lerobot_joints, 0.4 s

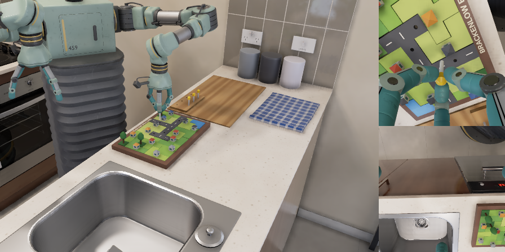R joints 100 48 -78 116 -123 131 113, 424 -223 233, 0 0 -100, 0 100 0, 142, tips 0 -82 147, 71 41 147, -71 41 147. L joints 101 39 -107 114 -115 94 -103, 452 177 99, 1 1 -100, -85 -53 -1, 8, tips 0 11 146, 11 -6 145, -11 -6 146. Torso joints 420. Base. Camera 1512 -333 694, -74 45 -49, 50 87 5
{"right_j1.pos": 100.1, "right_j2.pos": 47.6, "right_j3.pos": -78.5, "right_j4.pos": 115.9, "right_j5.pos": -122.9, "right_j6.pos": 130.7, "right_j7.pos": 113.2, "right_grip.pos": 100, "right_thumb_x.pos": 0.0, "right_thumb_y.pos": -81.8, "right_thumb_z.pos": 146.7, "right_index_x.pos": 70.7, "right_index_y.pos": 40.8, "right_index_z.pos": 146.7, "right_middle_x.pos": -70.7, "right_middle_y.pos": 40.8, "right_middle_z.pos": 146.7, "left_j1.pos": 101.0, "left_j2.pos": 39.3, "left_j3.pos": -106.6, "left_j4.pos": 113.9, "left_j5.pos": -114.9, "left_j6.pos": 93.8, "left_j7.pos": -102.8, "left_grip.pos": 6, "left_thumb_x.pos": 0.0, "left_thumb_y.pos": 11.3, "left_thumb_z.pos": 145.6, "left_index_x.pos": 11.0, "left_index_y.pos": -6.3, "left_index_z.pos": 145.5, "left_middle_x.pos": -11.0, "left_middle_y.pos": -6.3, "left_middle_z.pos": 145.5, "t1.pos": 420.4, "forward.pos": 0.0, "left.pos": 0.0, "turn_left.pos": 0.0}

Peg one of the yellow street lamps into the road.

{"right_j1.pos": 100.1, "right_j2.pos": 47.6, "right_j3.pos": -78.4, "right_j4.pos": 116.0, "right_j5.pos": -122.8, "right_j6.pos": 130.8, "right_j7.pos": 113.3, "right_grip.pos": 100, "right_thumb_x.pos": 0.0, "right_thumb_y.pos": -81.8, "right_thumb_z.pos": 146.7, "right_index_x.pos": 70.7, "right_index_y.pos": 40.8, "right_index_z.pos": 146.8, "right_middle_x.pos": -70.7, "right_middle_y.pos": 40.8, "right_middle_z.pos": 146.8, "left_j1.pos": 97.8, "left_j2.pos": 30.6, "left_j3.pos": -106.4, "left_j4.pos": 103.3, "left_j5.pos": -115.2, "left_j6.pos": 92.0, "left_j7.pos": -103.5, "left_grip.pos": 0, "left_thumb_x.pos": 0.0, "left_thumb_y.pos": 5.5, "left_thumb_z.pos": 142.6, "left_index_x.pos": 2.9, "left_index_y.pos": -2.1, "left_index_z.pos": 140.7, "left_middle_x.pos": -3.2, "left_middle_y.pos": -2.0, "left_middle_z.pos": 140.8, "t1.pos": 420.4, "forward.pos": 0.0, "left.pos": 0.0, "turn_left.pos": 0.0}
